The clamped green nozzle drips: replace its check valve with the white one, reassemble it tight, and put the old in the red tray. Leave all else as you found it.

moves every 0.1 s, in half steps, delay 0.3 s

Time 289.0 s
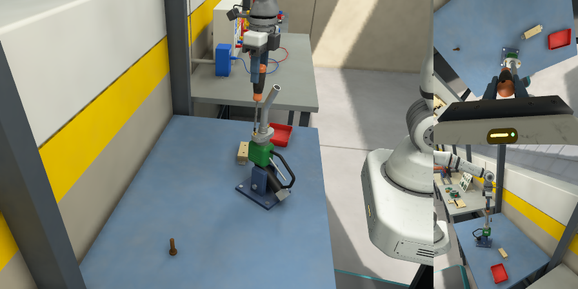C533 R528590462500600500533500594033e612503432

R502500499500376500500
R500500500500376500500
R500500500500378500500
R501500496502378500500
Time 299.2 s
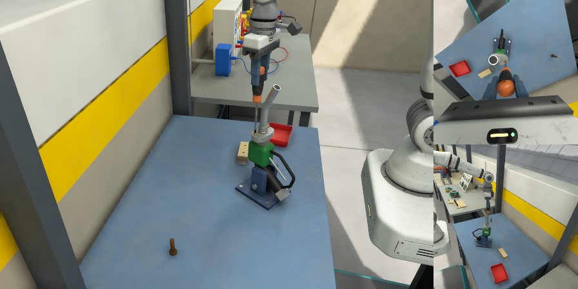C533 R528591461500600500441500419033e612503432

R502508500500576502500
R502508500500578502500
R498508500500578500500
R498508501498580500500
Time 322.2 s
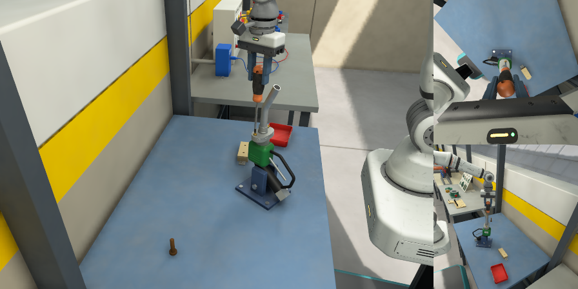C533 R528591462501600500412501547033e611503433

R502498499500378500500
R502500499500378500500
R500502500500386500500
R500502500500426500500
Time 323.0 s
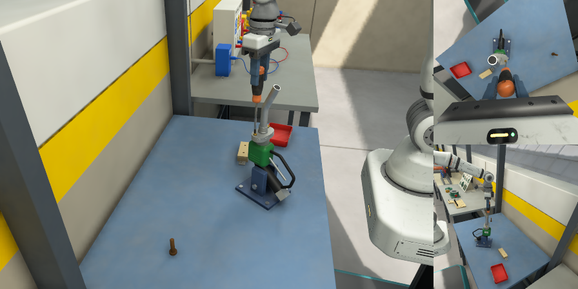C533 R528591462501600500441500419033e611503432

R500506500
R500510500500502500500
R500512500500514500500
R502510500500532502500
R500510500500554502500
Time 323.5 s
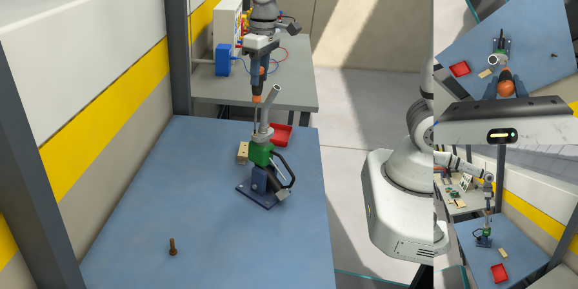C533 R528592462501600500441501419033e611503433

R498508500500570500500
R498508500500576500500
R498506500500578500500
R500508500500580502500
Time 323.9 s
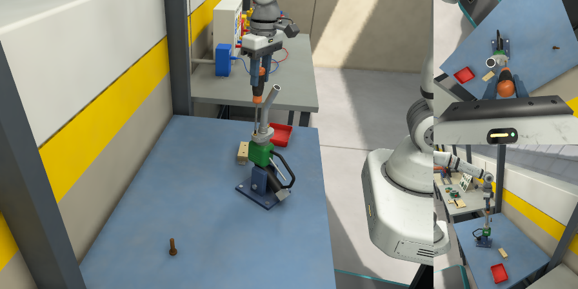C533 R529592462500600500421500438033e611503432

R497508503498580500500
R498508501498578500500
R498506500500578500500
R501508496501580502500
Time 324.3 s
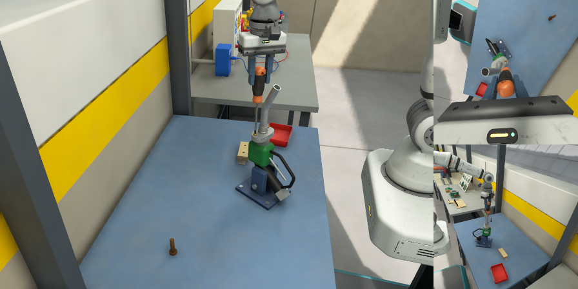C533 R528592462500600500401500489033e611503433

R500508500500580502500
R497506503498578500500
R498508501498578500500
R498506500500580500500
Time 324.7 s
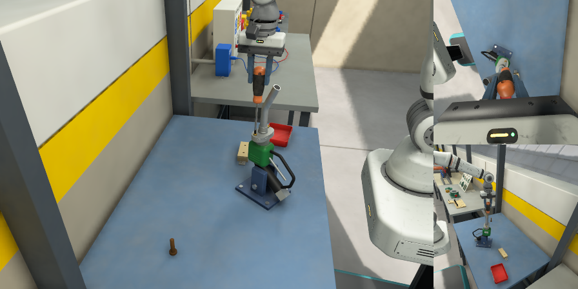C533 R528592462500600501410500543033e612503432

R502506500500580502500
R500506500500578502500
R498506500500580500500
R498508500500580500500
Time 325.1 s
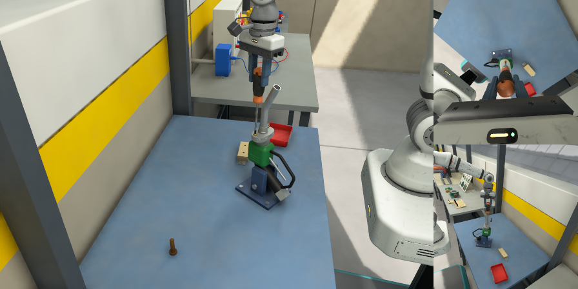C533 R528592462500600500446500584033e611504433

R498508500500578500500
R498500500500476500500
hold
hold
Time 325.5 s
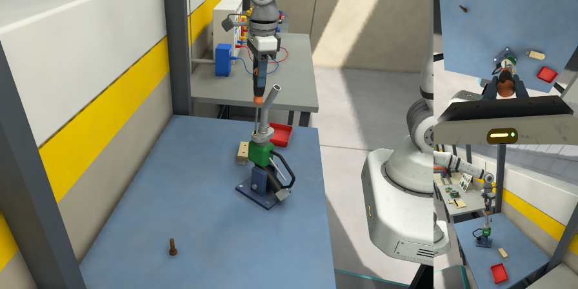C533 R528592462501600500497500600033e611504433

R502500500
hold
R502500500500502500500
R501500502500508500500
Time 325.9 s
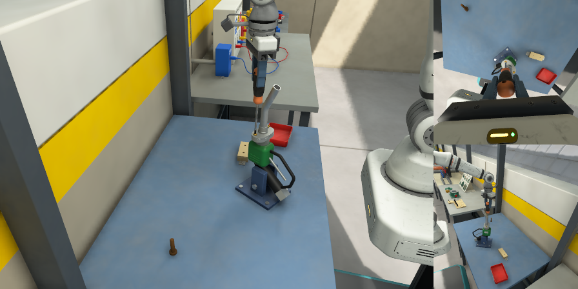C533 R528592462500600500481500598033e611504433

R501500502500512500500
R500500502500508498500
hold
R500500500
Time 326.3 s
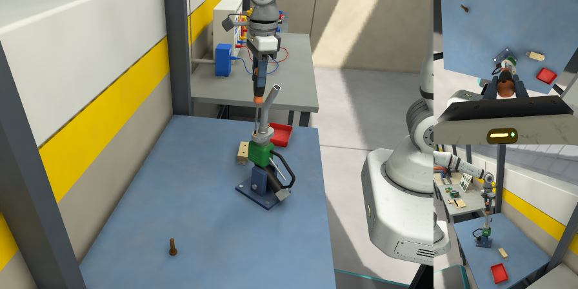C533 R528592462500600500485500599033e611503433

hold
hold
R501490502500498500500
R501480504500492500500
R498478510502472500500
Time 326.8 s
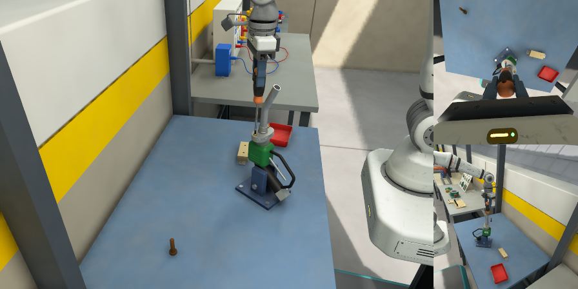C533 R528592462500600500487500599033e611504433

R489484520500448500500
R484486531500424500500
R485484538500406500500
R493484539500396500500
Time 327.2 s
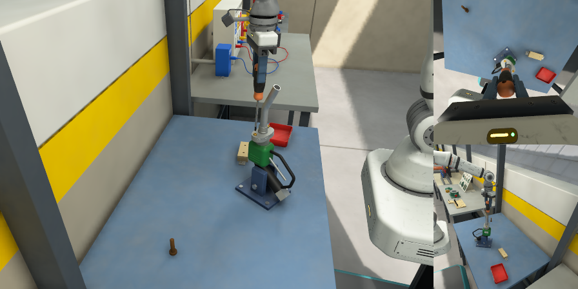C533 R528589463500600500473500596033e611504433

R507484539500394500500
R523486532502394500500
R533486524502394500500
R541492508502394500500
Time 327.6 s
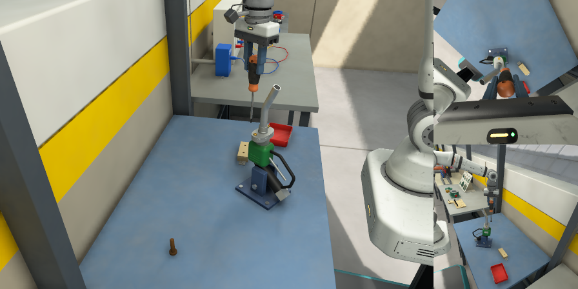C533 R525586471500600500419501558033e608504436

R540496497500394498500
R538496486500400498500
R539498482500410500500
R531500483500430500500
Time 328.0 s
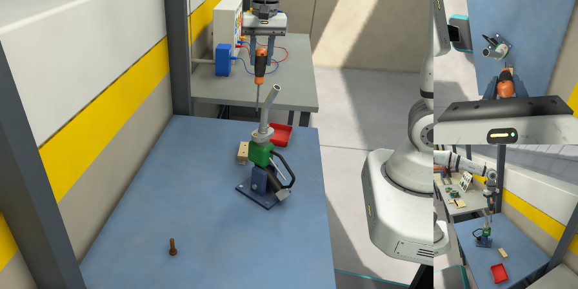C533 R532584475500600500401500487033e614503434

R521498489500452500500
R510498494500476500500
R504500501498492500500
hold
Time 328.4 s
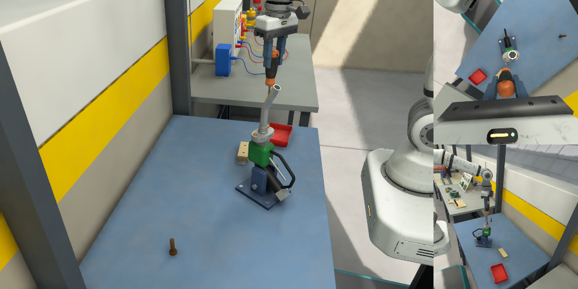C533 R539584472500600500425500434033e620502431

hold
hold
hold
hold
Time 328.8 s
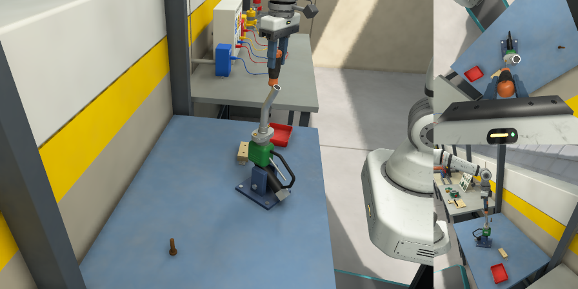C533 R540584472500600500429500429033e621502431

R500502500
R498514501
R495526505
R495530505
R498528501
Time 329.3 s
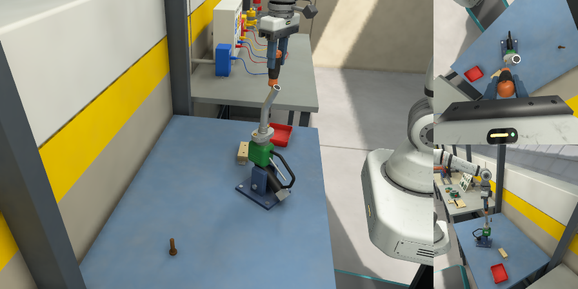C533 R540585472500600500429500429033e620502431

R500522498
R500518500
R500512502
R499510498502502500500
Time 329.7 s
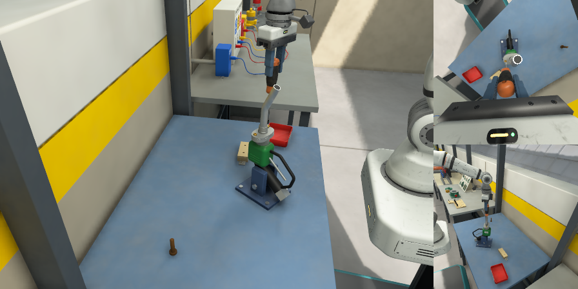C533 R539591472500600500429500429033e618502432

R499508498502514500500
R498506500500532500500
R500506500500560502500
R496504499500584500500
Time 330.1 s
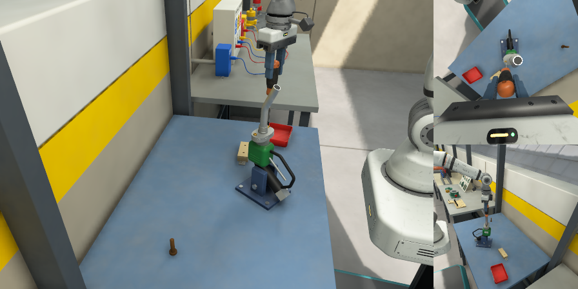C533 R539591472500600501427501432033e618502432

R496502499500594500500
R496504499500596500500
R500504500500596502500
R500504500500596502500
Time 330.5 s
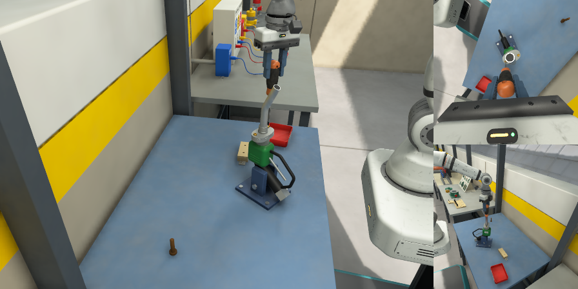C533 R539591472501600500402501478033e617502432

R500506500500598502500
R496506501498598500500
R496504501498596500500
R496504499500596500500
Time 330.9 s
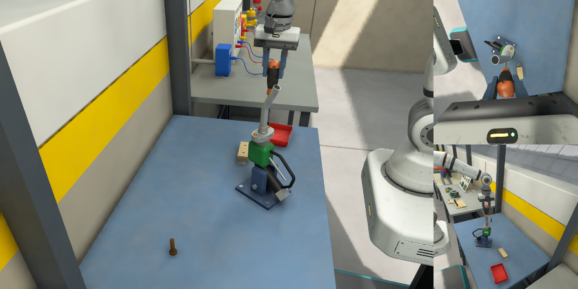C533 R539591472500600500411500545033e618502432

R500504500500596502500
R500504500500596502500
R500504502498598501500
R500506498500598502500
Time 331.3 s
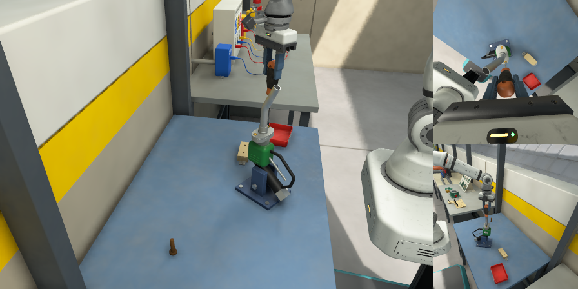C533 R539591472501600501460500592033e617502432

R500506500500596502500
R500504500500596502500
R498504501498596501500
R500506502498596501500
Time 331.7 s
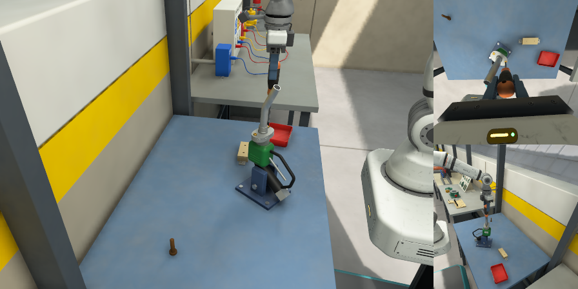C533 R539591472500600501528499596033e617502432

R498504500500596502500
R498504500500598502500
R498504500500598502500
R502506500499596504500
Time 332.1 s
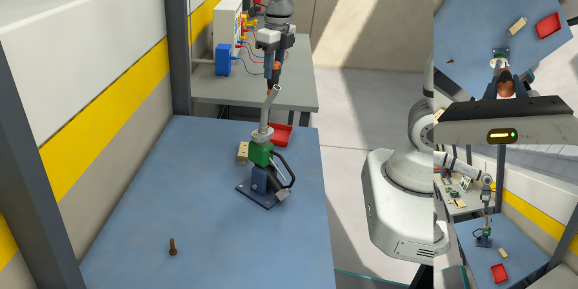C533 R539591472501600501582499557033e617502433

R502504500499596504500
R498504500500596502500
R500504502498598501500
R498504500500598502500
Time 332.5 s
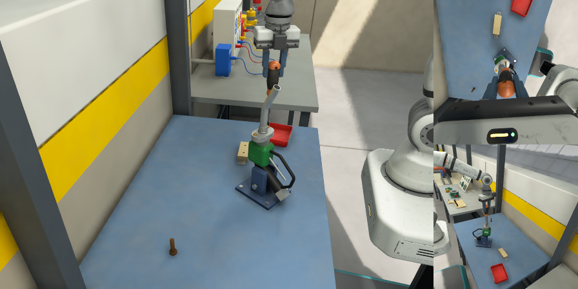C533 R539591472500600501600500492033e618502432

R500504500500596502500
R500504500500596502500
R500504500500596502500
R501506496501598502500
